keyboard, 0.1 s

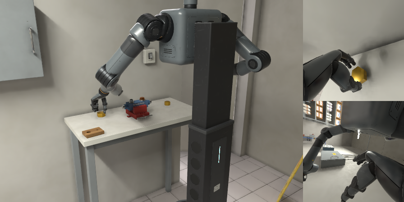R 147 191 1524, -94 12 32, -32 -67 -67, 96, tips 17 -13 122, 29 106 123, 6 107 125, -18 107 121. L -340 529 1546, 1 100 0, 84 0 -54, 56, tips 17 -10 124, 27 -83 125, 6 -83 125, -13 -40 67. Base. Camera 1420, 0 29 96, 100 1 0

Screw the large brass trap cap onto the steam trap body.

L> f7
